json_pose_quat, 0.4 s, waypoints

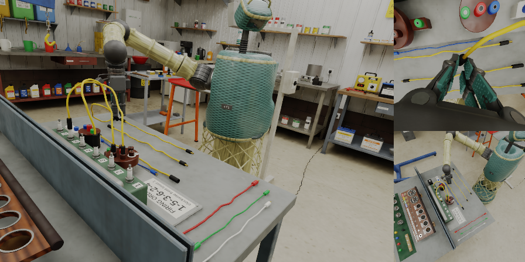R 712 -300 162, -3 4 -100, -67 -74 -1, 13. Base. Camera 1486 367 467, -87 -36 -34, -41 91 11
{"arm": {"position": [0.712, -0.300, 0.162], "rotation": [0.013, -0.933, 0.358, 0.019], "gripper": 0.013}, "base": [0.000, 0.000, 0.000]}

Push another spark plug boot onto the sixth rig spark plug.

{"arm": {"position": [0.748, -0.392, 0.198], "rotation": [-0.021, -0.976, 0.156, -0.153], "gripper": 0.000}}
